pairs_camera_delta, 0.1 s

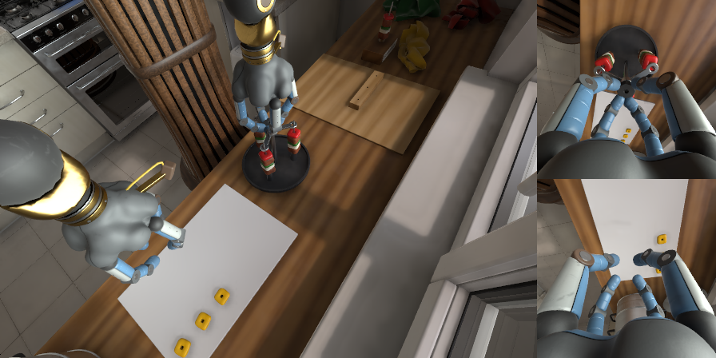R -220 126 477, 11 50 86, -3 86 -50, 42, tips 0 -31 179, 30 0 179, 0 31 179, -31 0 179. L 2 -139 606, 11 50 86, 91 -40 12, 25, tips 0 25 178, 25 -4 178, -2 -20 175, -17 -11 174. Camera 637, -11 -50 -86

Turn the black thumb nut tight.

R: position x=+0 y=+0 z=+0 rotation rx=-0.1 ry=-0.1 rz=+0.0 grip=-1 thumb thumb_x=+0 thumb_y=+0 thumb_z=+0 index index_x=+0 index_y=+0 index_z=+0 middle middle_x=+0 middle_y=+0 middle_z=+0 ring ring_x=+0 ring_y=+0 ring_z=+0 | L: position x=+1 y=-2 z=+1 rotation rx=+0.1 ry=+1.1 rz=+1.7 grip=-15 thumb thumb_x=-1 thumb_y=-17 thumb_z=-9 index index_x=-23 index_y=+17 index_z=-14 middle middle_x=+15 middle_y=+17 middle_z=-10 ring ring_x=+7 ring_y=+5 ring_z=-3
